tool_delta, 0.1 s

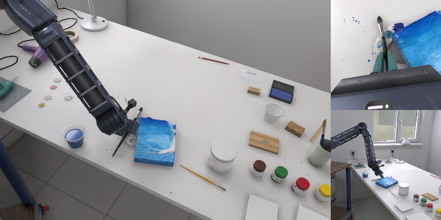R -73 855 730, 20 79 58, 94 0 -34, 11. Camera 1633, 6 71 70, 100 -9 0

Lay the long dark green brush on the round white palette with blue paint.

R500500500500500500517
